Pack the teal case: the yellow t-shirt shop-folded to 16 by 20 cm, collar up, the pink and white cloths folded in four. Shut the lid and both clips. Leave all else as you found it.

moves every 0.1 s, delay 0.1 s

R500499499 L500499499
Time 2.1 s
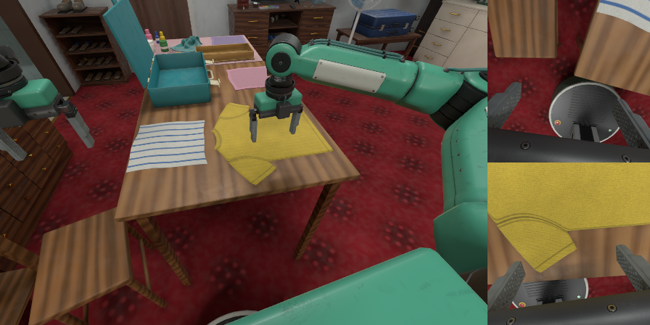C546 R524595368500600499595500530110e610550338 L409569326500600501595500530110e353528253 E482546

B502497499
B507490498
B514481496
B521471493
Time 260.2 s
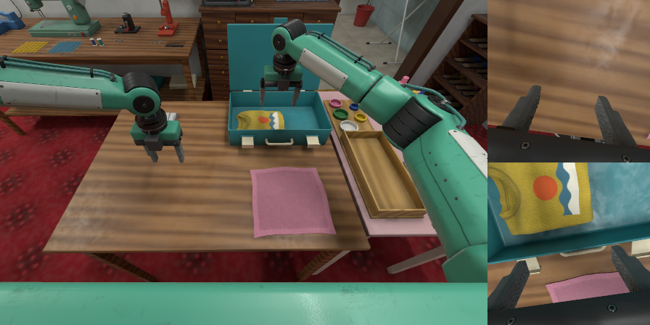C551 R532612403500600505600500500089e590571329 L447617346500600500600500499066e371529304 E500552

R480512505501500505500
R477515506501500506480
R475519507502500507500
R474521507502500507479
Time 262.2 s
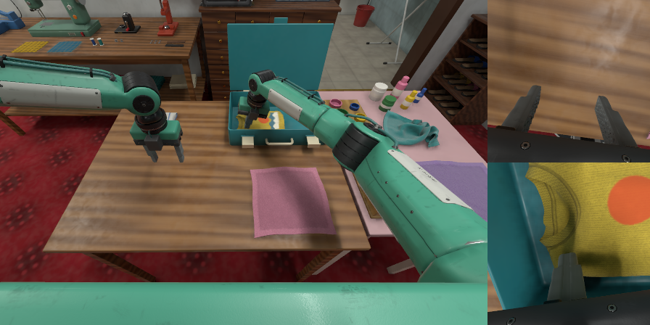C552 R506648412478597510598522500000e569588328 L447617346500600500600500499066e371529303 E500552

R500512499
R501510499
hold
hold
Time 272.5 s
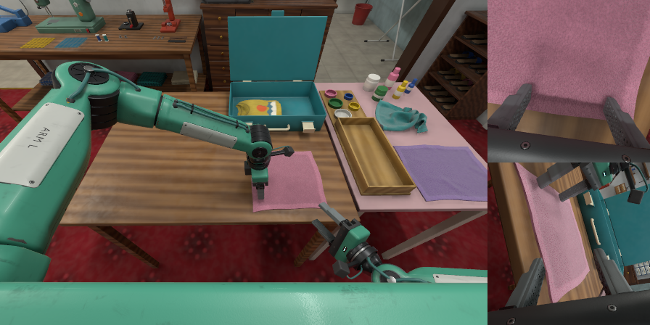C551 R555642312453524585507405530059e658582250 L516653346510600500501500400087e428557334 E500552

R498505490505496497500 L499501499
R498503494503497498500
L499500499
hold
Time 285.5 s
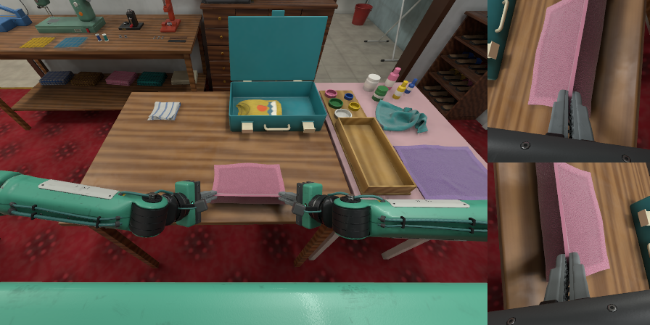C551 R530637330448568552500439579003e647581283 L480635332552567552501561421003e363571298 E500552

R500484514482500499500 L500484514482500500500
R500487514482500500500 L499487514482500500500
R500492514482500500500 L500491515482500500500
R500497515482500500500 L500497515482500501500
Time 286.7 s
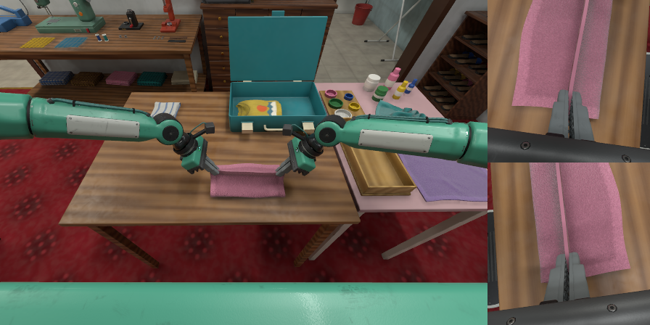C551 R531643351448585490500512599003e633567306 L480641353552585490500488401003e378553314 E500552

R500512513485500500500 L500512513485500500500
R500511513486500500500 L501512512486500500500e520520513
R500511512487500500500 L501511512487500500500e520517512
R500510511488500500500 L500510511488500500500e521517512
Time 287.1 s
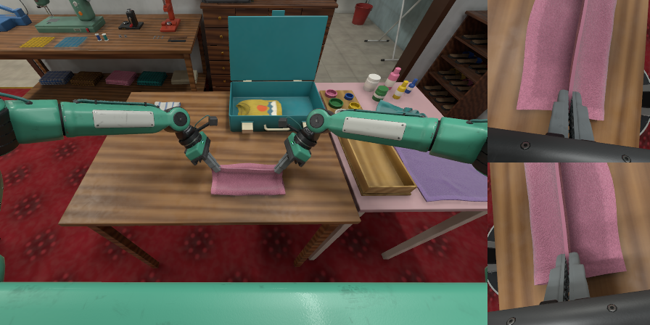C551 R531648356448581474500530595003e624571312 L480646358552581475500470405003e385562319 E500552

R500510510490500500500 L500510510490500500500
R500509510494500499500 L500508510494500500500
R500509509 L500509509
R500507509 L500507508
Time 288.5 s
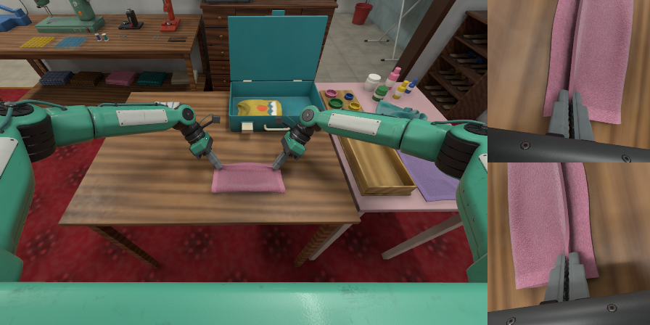C552 R531654364448579467500538592006e616577316 L480652365553579468501462407008e392569322 E500552

R500499504506500501513 L500499502506500500511
R500499504508500500500 L500499504508500500500
R500499506510500500511 L500500506510500500508
R500500508512500500500e504495499 L499500508512500500500e498493500
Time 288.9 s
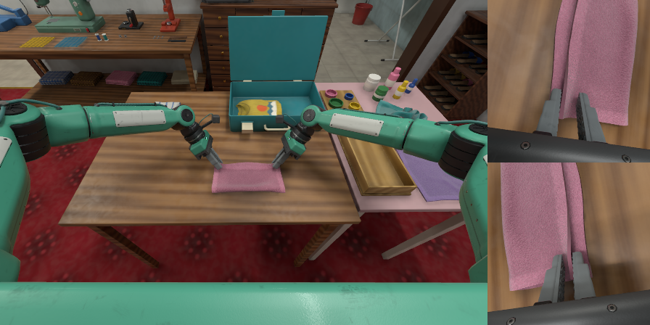C552 R531654368447582478499525597011e618576315 L480652368553582479501475403021e390567321 E500552

R500500509513500500500 L499500508513500500500
R500500511513500500500 L499500511513500501500
R500500512513500500500 L500500512513500501500
R500499513513500500500 L500499513512500500500
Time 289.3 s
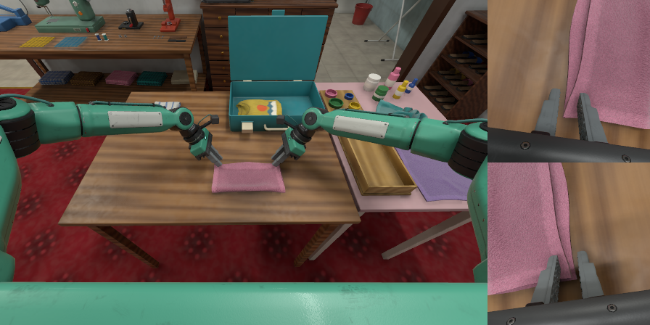C551 R531654372448585492499508600022e620574314 L480652372552585494501492400021e389564321 E500552

R500497512511500500500 L500498513511500500500
R500492511510501500500 L500493511510500500500
R499488509509501500505 L500488508509500500505
R500483504507500500500e504490499 L499483504508500500500
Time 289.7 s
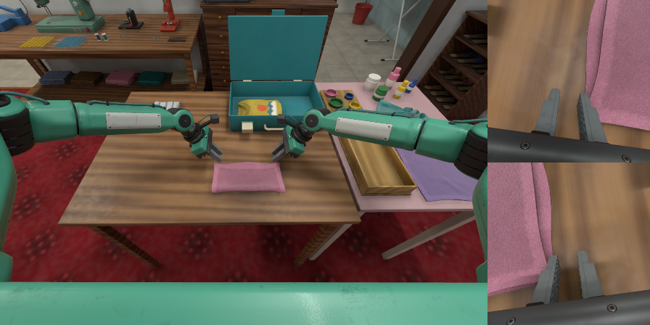C552 R531651377448585506500493600027e622573313 L480649377552585506501507400021e387561320 E500552

R501481499507500500500e506488498 L500481500506500500507
R503483494507500500503e510490494 L501485498503500501500
R505487488506500500507e512491492 L503493496500500503504
R509488485507500499500 L504496495498500504500
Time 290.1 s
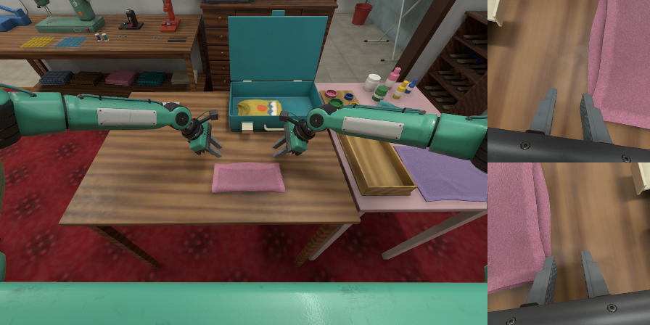C551 R532645375448584514500483599034e627568311 L480644378551586511501512401032e387556320 E500552

R510488482508500498505 L505496494497500504504
R510487479510501498500 L505494494497499504500
R509488475511501498506 L506494492497500505506e513489507
R508491473512501498500 L508494491496500506500e516487508
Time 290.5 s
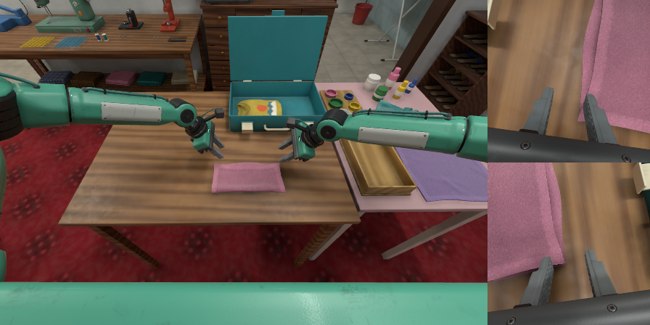C551 R537639365451582529500467594045e636562303 L483642375544590506500507400042e391552322 E500552

R507495470512501498500 L508495491496499506506
R505498467514501498500 L509496491496499506500
R504501464516501498505 L508497490496500507504
R503503463516501498500 L509498490497500507500
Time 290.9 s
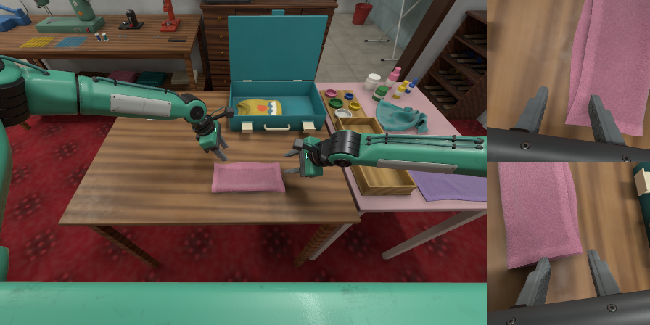C551 R538639353453577544500451587050e644567293 L486641371536593502501502400052e397546325 E500552

R504505461517502498503 L510499489499500507503
R503506461518502498500 L511500489499500508500
R503507461518502498503 L511500489500500508504
R502507463518502498500 L511500489500500507500e525489507
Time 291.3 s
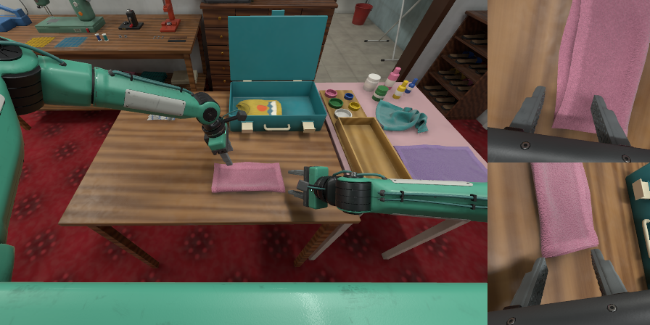C551 R540642336457565563500431572056e649580280 L491641367525597500501500400059e406542328 E500552

R501507464518502498500 L511502488500500507503
R498506465518502499500e498529479 L512502488500500507500
R494505466518503499504e494531485 L511502488500500507503
R491505469518503499500e489534489 L510502488500500507500e519503505
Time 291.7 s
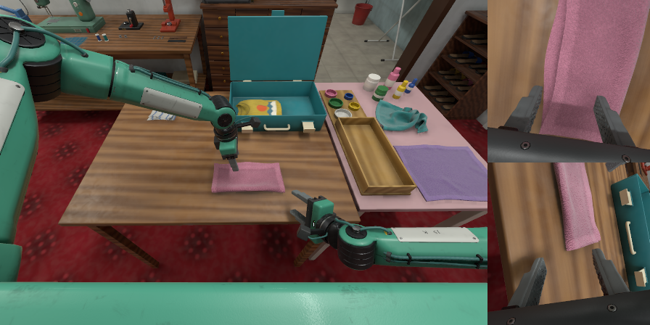C551 R539645321461548579500414552060e649593270 L496642362515599500501500400065e416537331 E500552

R489507473517503499500 L510503489500500506500e515511505
R489509480515502499500 L510504489500500505500e514508504
R489511486513502499500 L509504490500500505505
R490515491510501499500 L509503491500500505500
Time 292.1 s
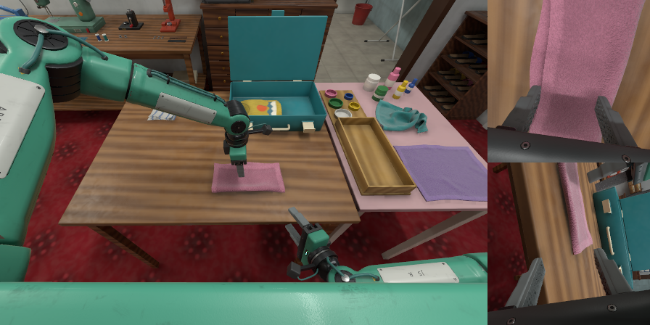C551 R535649312464529589501405531060e643607267 L501644358506600500501500400070e423540332 E500552

R490518493507500500500 L507503492500500505500
R492518496505500500500 L506503493500500504500
R493516498504501500500 L505502494500500503500
R496509499503501500500 L502501496
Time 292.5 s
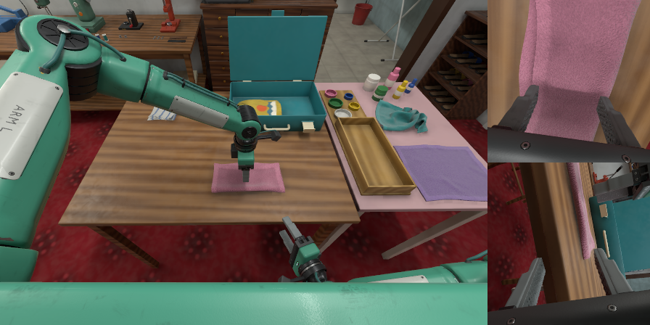C551 R532657310465521591501403523060e637614266 L504646355500600500501500400070e429540333 E500552

R498502499
hold
hold
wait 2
L499499498
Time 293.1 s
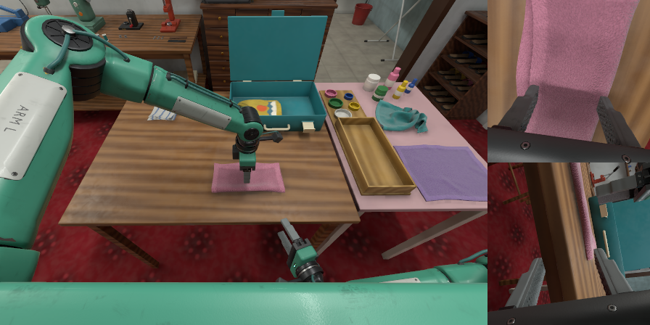C551 R531658310465520592501402522060e637615266 L504646355500600500501500400070e430540333 E500552

hold
hold
hold
L499503499
L499507500
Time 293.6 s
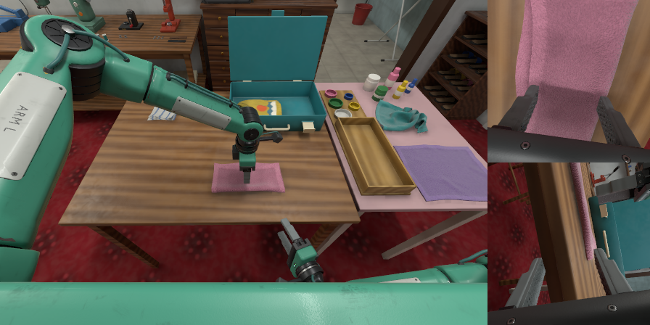C551 R531658310465520592501402522060e637615266 L504646355500600500501500400070e430540333 E500552

L499511500
L499513500
L499512500
L499509500
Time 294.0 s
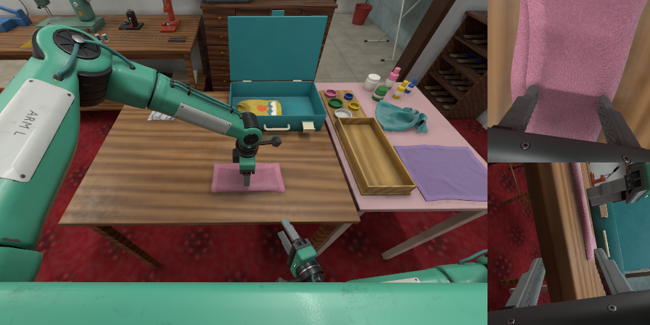C551 R532658310465520592501402522060e637615266 L504652355500600500501500400070e431544334 E500552

hold
L499501499
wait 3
L499500499
hold
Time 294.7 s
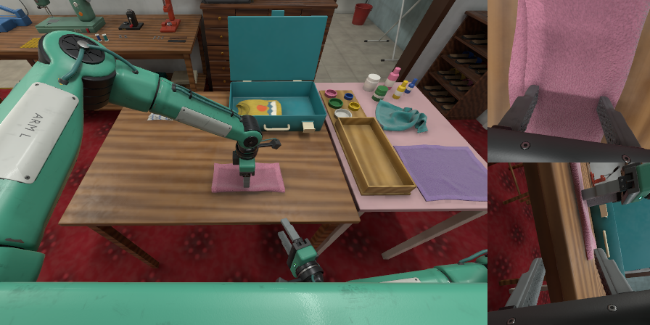C551 R532658310465520592501402522060e637615266 L504653355500600500501500400070e431545334 E500552

L499501499
L500501499
L500501499
hold
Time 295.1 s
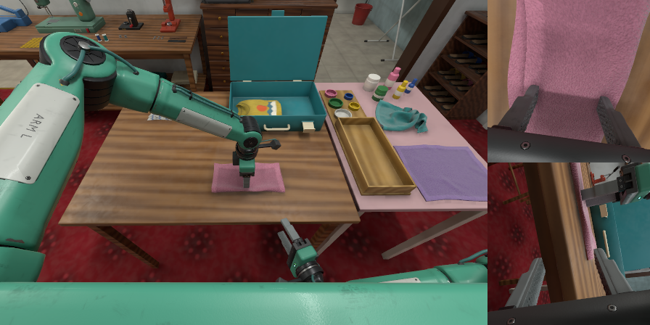C551 R532658310465520592501402522060e637615266 L504654355500600500501500400070e431546334 E500552

L499501499
L499501499500499500500
L499501498500496500500
L499501497500494499500
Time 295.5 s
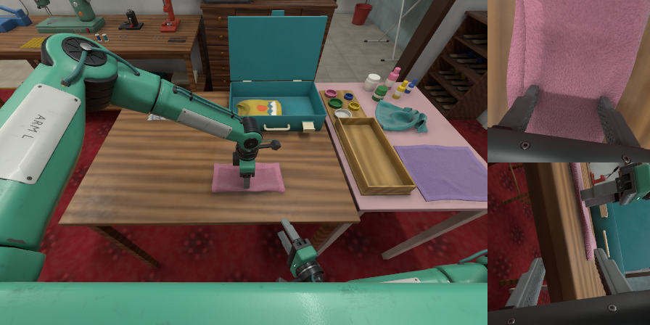C551 R532658310465520592501402522060e637615266 L504655355500600500503500400070e431546334 E500552

L499500496500492499500
L499500495500490500500
L499501494500488500500
L499501494500487500500
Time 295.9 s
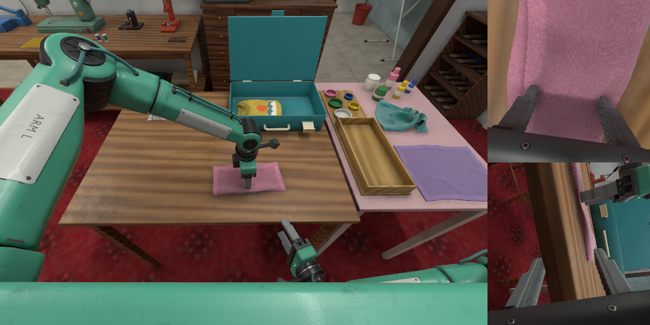C551 R532658310465520592501402522060e637615266 L504655354500600500515500401070e431546334 E500552

L499500494500487500500
L499500493500485500500
L499501493500484500500
L499501492500483500500
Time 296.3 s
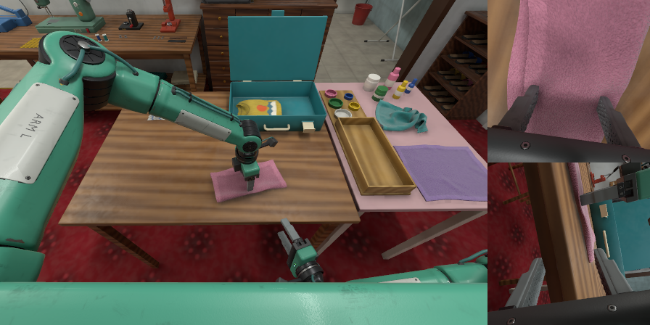C551 R532658310465520592501402522060e637615266 L504655352500600500536500407070e431545334 E500552

L499501492500483500500
L499500492500482500500
L499500492500482500500
L498501492500482500500
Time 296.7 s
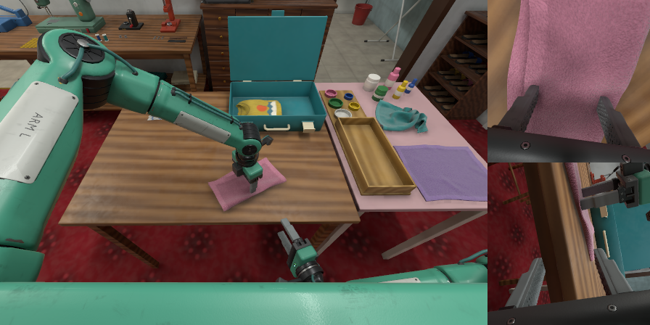C551 R532658310465520592501402522060e637615266 L504655349500600500561500421070e431544334 E500552

L499501492500481500500
L499501492500481500500
L499501491500481500500
L499500491500482500500
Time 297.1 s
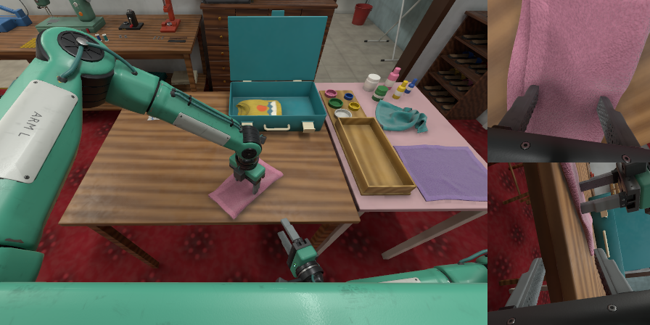C551 R532658310465520592501402522060e637615266 L504655346500600501578500438070e431543334 E500552

L499500492500482500500
L499501492500482500500
L499501493500483500500
L499500493500484500500
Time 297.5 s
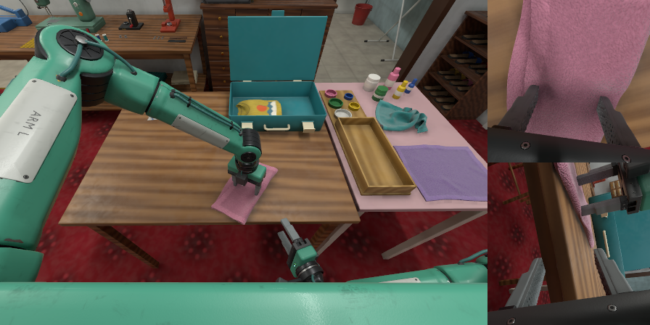C551 R532658310465520592501402522060e637615266 L504655343500600500593500463070e431543334 E500552

L499500493499485500500
L499501493499486500500
L499501494500486500500
L500500494500487500500
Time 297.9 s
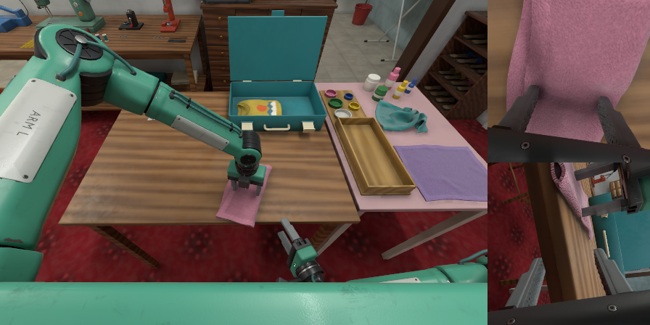C551 R532658310465520592501402522060e637615266 L504655341500600500599500484070e431543334 E500552

L500501495500489500500
L499501495500491500500
L499500496500492500500
L499500497500494500500
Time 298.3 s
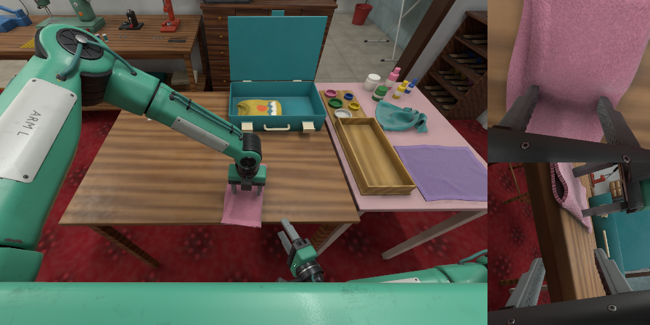C551 R532658310465520592501402522060e637615266 L504655339500600500600500496070e431543334 E500552

L499501498
hold
hold
hold
L499500497500499500500
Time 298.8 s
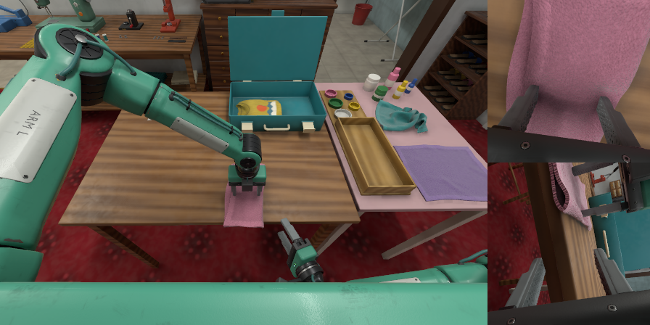C551 R532658310465520592501402522060e637615266 L504655339500600500600500500070e431543334 E500552

L499500495500497500500
L499501493500496500500
L499501492500496500500
L499500493500497500500
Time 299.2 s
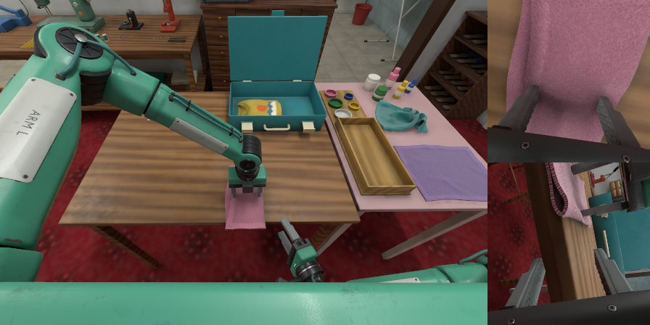C551 R531658310465520592501402522060e637615266 L504655337500600500600500505070e431542334 E500552

L499501494500497500500
hold
hold
hold
